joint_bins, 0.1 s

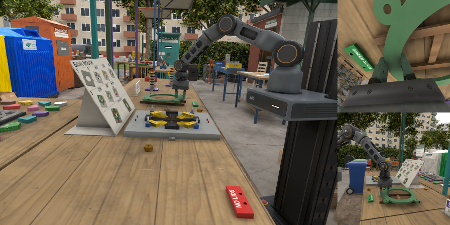R joints 47 59 76 0 45 -115, 439 -400 44, 0 0 -100, 93 -36 0, 34. Torso joints 589. Base. Camera 780 882 302, -20 -94 -26, -98 20 3

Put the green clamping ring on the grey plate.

125 115 140 129 129 129 63 128 128 128 128
